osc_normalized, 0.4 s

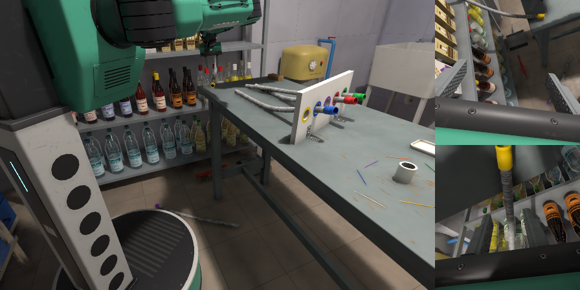R 790 -15 910, 38 14 -92, -47 88 -6, 42. L 561 346 1220, 58 -45 -68, -81 -43 -40, 110. Camera -357 -623 1148, 77 40 -50, 44 -90 -3

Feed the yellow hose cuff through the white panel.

[0.032, 0.048, 0.003, 0.013, -0.021, -0.015, 0.23, -0.001, -0.001, 0.001, 0.000, 0.000, 0.000, -1.00]
